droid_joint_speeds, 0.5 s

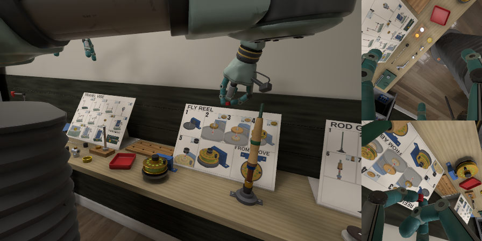R joints 103 53 -92 79 -97 87 49, 612 -308 313, 31 38 -87, -67 74 9, 18, tips 0 -15 135, -18 -10 95, -11 9 149. L joints 131 50 -90 108 -109 142 -81, 373 256 457, 0 0 -100, 0 -100 0, 142, tips 0 82 147, 71 -41 147, -71 -41 147. Torso joints 350. Base. Camera 102 -532 378, 75 62 -24, 65 -76 5

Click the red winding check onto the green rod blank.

[0.15, 0.05, -0.09, -0.52, 0.01, 0.38, -0.69, 0.98, 0.000, 0.000, 0.000, 0.000, 0.000, 0.000, 0.000, 0.000, 0.000, 0.00, 0.00, 0.00, 0.00, 0.00, 0.00, 0.00, 0.00, 0.000, 0.000, 0.000, 0.000, 0.000, 0.000, 0.000, 0.000, 0.000, 0.000, 0.000, 0.000, 0.000]
